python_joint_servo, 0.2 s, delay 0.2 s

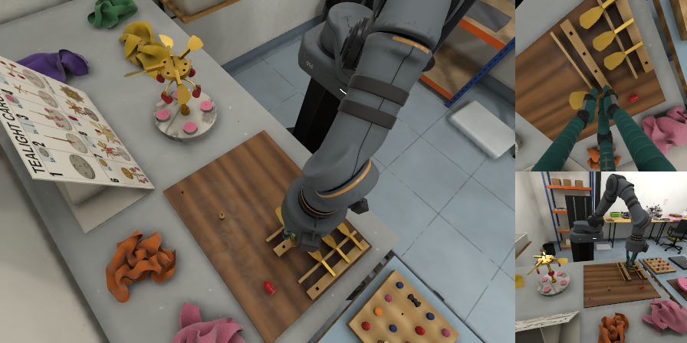R joints -47 22 33 101 -14 53 4, 512 279 103, 1 1 -100, -13 99 1, 14. Torso joints 713. Base. Camera 708 310 700, -35 -29 -89, -75 66 8
arm.servo_j([-0.822, 0.379, 0.569, 1.765, -0.243, 0.922, 0.072])
arm.gripper.move(0.014)
torso.move(0.713)
base.move(0.000, 0.000, 0.000)

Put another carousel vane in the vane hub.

arm.servo_j([-0.744, 0.537, 0.344, 2.003, -0.240, 0.915, 0.189])
arm.gripper.move(0.008)
